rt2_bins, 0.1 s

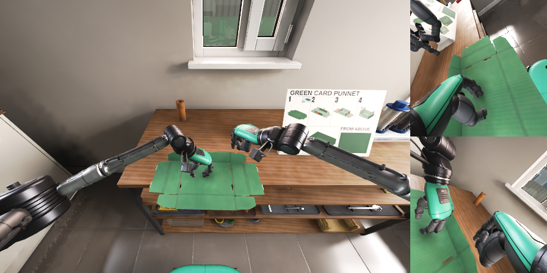R 511 -113 124, 25 19 -95, 77 55 32, 0, tips 21 44 80, 17 48 124, 6 44 74, -10 40 66, -22 38 60. L 453 24 22, -5 18 -98, -29 94 19, 30, tips 15 -24 124, 24 -69 126, 6 -70 126, -10 -40 66, -22 -39 59. Base. Head 0 35. Camera 138 0 508, 75 0 -67, 0 -100 0

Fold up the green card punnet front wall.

0 128 128 128 128 128 128 255 127 124 143 128 140 130 127 130 141 128 128 128 128 128 128 128 128 128 128 128 128 149 128 128 128 128 128 128 128 128 128 128 128 128 128 128 128 128 128 128 128 128
